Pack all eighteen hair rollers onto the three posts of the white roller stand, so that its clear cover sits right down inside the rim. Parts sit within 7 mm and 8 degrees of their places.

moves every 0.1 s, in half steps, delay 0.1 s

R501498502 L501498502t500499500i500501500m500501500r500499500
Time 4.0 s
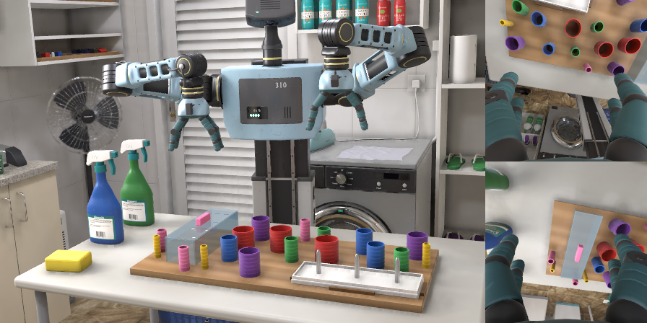C512 R466580674500600500598500479112t519434631i519566631m481566631r481434631e406536720 L557561626500600500402500521112t519566631i519434631m481434631r481566631e615519676

R501486502 L510498505500506500500t500488500i500512500m500512500r500488500
R501466502 L527500510500518500500
R501442502 L553500518500528500500t500489500i500511500m500511500r500489500
R501420504 L579500526500534500500t500489500i500511500m500511500r500489500
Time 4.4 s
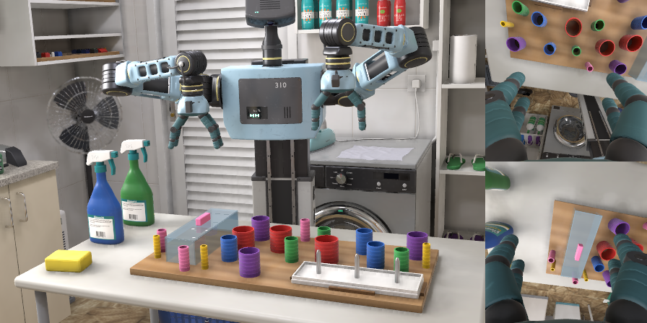C512 R465577673500600500598500479112t519434631i519566631m481566631r481434631e406535720 L559561627500600500403500525095t519555631i519444631m481444631r481556631e616519676

R501416504 L591498530500538500500t500489500i500511500m500511500r500489500
R501430504 L595498531500538500500t500489500i500511500m500511500r500489500
R501452504 L581500525500536500500t500489500i500511500m500511500r500489500
L562500519500532500500t500489500i500511500m500511500r500489500
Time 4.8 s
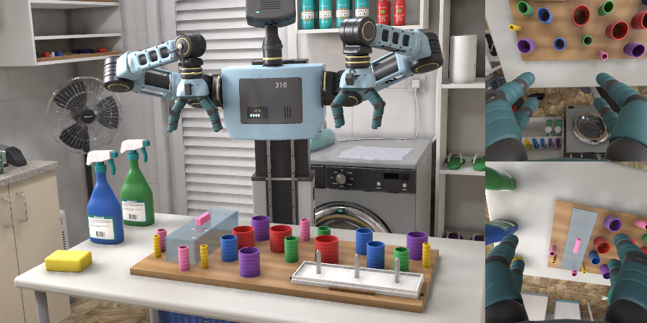C512 R466566674500600500598500479112t519434631i519566631m481566631r481434631e407531719 L572561631499600500410500543071t519543631i519456631m481456631r481545631e625523682

L538500512499522498500t500489500i500511500m500511500r500489500
L520498508501514497500t500490500i500511500m500511500r500489500
R499498503 Lt500495500i500506500m500506500r500494500
Lt500496500i500505500m500505500r500495500
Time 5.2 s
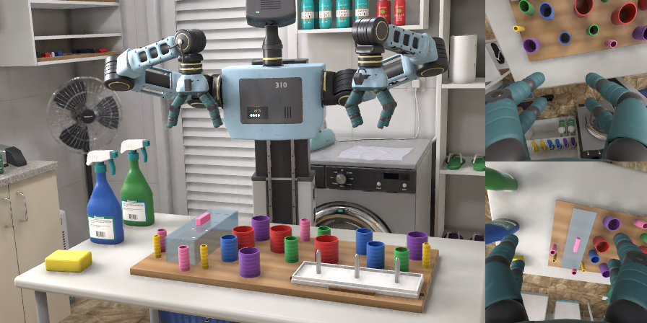C512 R466564674500600500598500479112t519434631i519566631m481566631r481434631e408530719 L579561632500600500416500554046t519530631i519468632m481468632r481532632e630526685

Lt500497499i500504499m500504499r500496499
Lt500492498i500511497m500511497r500489497
Lt500497499i500505499m500505499r500495499
Lt500501500i500500501m500500501r500500501
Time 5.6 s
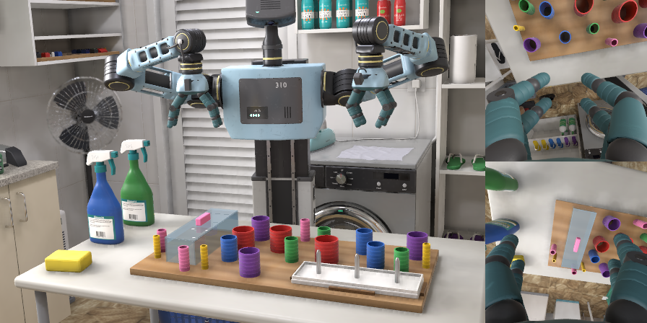C512 R466564674500600500598500479112t519434631i519566631m481566631r481434631e408530719 L579561632500600500416500554033t519524630i519475630m481475630r481525630e630526685

L499500504t500504501i500497501m500497501r500503501
L498498505
hold
hold
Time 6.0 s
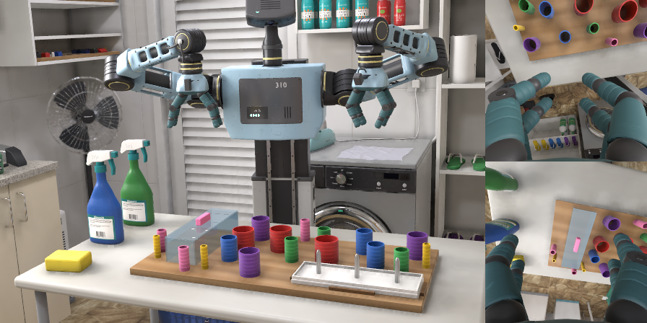C512 R466564674500600500598500479112t519434631i519566631m481566631r481434631e408530719 L579561632500600500416500554037t519527631i519473631m481473631r481527631e630526685

L499498504
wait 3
B500500495
B500501482
B500503465
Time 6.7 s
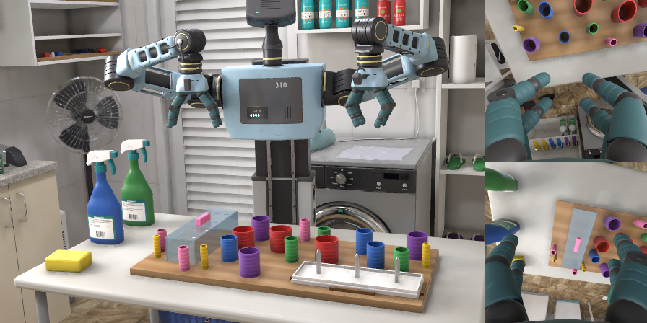C512 R465564674500600500598500478112t519434631i519566631m481566631r481434631e408530719 L578561632500600500417500555038t519527631i519473631m481473631r481527631e630526685

B500504449
B500505437
B501505431
B501505431
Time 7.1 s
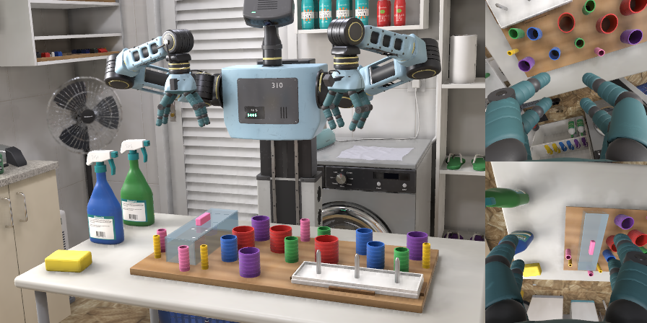C512 R455564684500600500593500464112t519434631i519566631m481566631r481434631e405530735 L560561625500600500426500567038t519527631i519473631m481473631r481527631e621526672

B500505437
B500504448
R502498506 B500503463
B500501480
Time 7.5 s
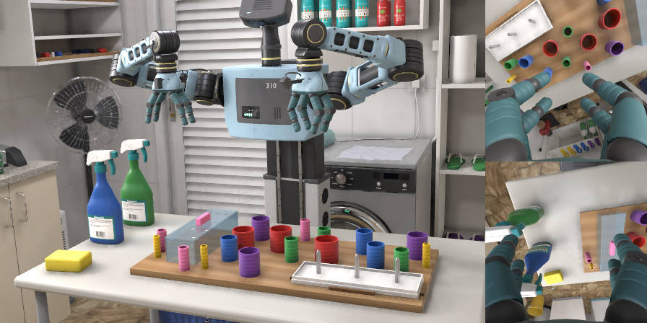C512 R445564697500600500586500449112t519434631i519566631m481566631r481434631e405530756 L539561621500600500438500579038t519527631i519473631m481473631r481527631e606526655

hold
hold
hold
hold
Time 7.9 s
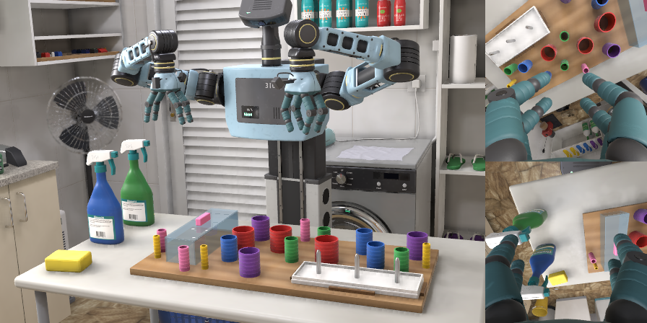C512 R444564699500600500585500447112t519434631i519566631m481566631r481434631e406530761 L536561621500600500440500580038t519527631i519473631m481473631r481527631e603526653

hold
L518512496500502500500
L538526489500506500500
L569548478500508500500
L593566470500510500500
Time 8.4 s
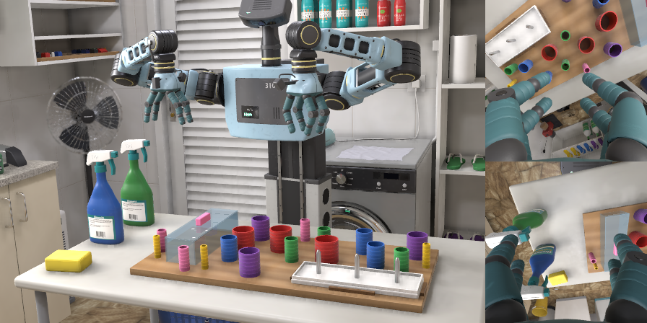C512 R444564699500600500585500447112t519434631i519566631m481566631r481434631e406530761 L538563620500600500441500580038t519527631i519473631m481473631r481527631e604528653

L609578467500510500500
L617584464500510500500
L617586464499508498500
L617588464499508498500
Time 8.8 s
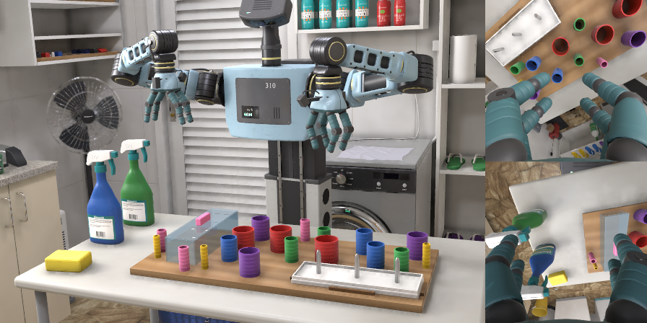C512 R444564699500600500585500447112t519434631i519566631m481566631r481434631e406530761 L553573614500600500445499583038t519527631i519473631m481473631r481527631e614537657

L617588464499508498500
L617588464499510498500
L619590463499510498500
L616592462497510499500
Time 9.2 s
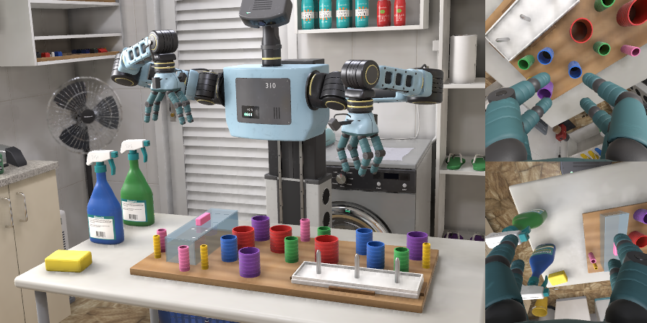C512 R444564699500600500585500447112t519434631i519566631m481566631r481434631e406530761 L570587608500600501449499586038t519527631i519473631m481473631r481527631e622545663

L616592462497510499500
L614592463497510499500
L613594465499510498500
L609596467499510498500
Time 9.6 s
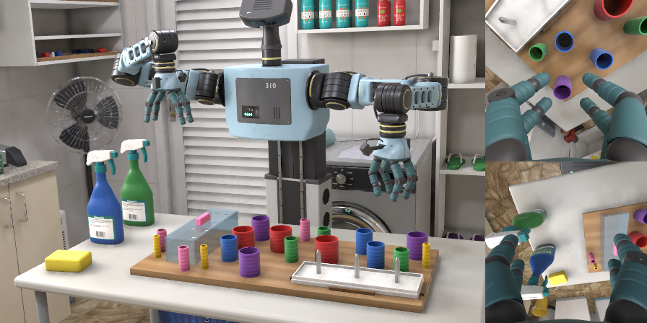C512 R444564699500600500585500447112t519434631i519566631m481566631r481434631e406530761 L588601601499600501453499588038t519527631i519473631m481473631r481527631e626550668

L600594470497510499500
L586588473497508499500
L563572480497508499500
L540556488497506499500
